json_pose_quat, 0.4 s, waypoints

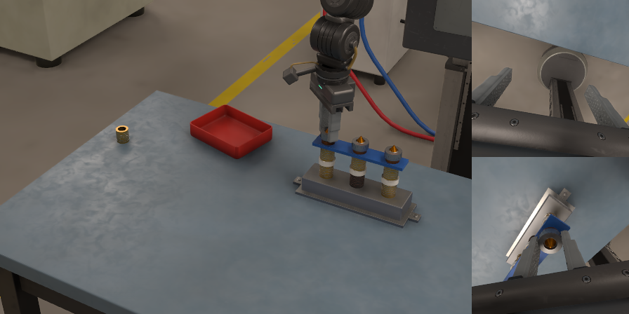R 544 -199 1002, 0 0 -100, -70 -71 0, 32. L 346 215 1117, 0 0 -100, 0 -100 0, 110. Base. Camera 1846 272 1851, -74 -39 -55, -46 89 -1
{"right": {"position": [0.544, -0.199, 1.002], "rotation": [0.001, -0.926, 0.378, 0.000], "gripper": 0.032}, "left": {"position": [0.346, 0.215, 1.117], "rotation": [0.001, -1.000, 0.000, 0.000], "gripper": 0.110}, "base": [0.000, 0.000, 0.000]}

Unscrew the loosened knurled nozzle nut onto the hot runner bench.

{"right": {"position": [0.543, -0.199, 1.001], "rotation": [0.001, -0.996, -0.084, 0.000], "gripper": 0.023}}
